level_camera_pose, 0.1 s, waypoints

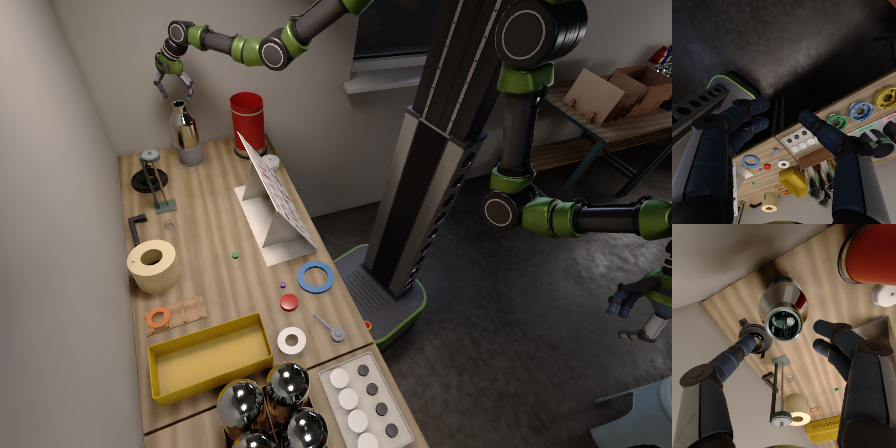R -519 739 1252, 0 100 0, 100 0 7, 64, tips 0 -41 146, 12 40 147, -12 40 147. L 632 591 327, 0 100 0, -27 0 -96, 32, tips 0 25 145, 12 -24 146, -12 -24 146. Base. Camera 1041, 8 74 67, 99 -11 0
R370685563500600500600500507064t500500500i500500500m500500500 L658648332500600500473500404032t500500500i500500500m500500500 B500500500

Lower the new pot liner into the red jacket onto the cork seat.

R370687563500600500600500507064i500501500 L658647332m500501500
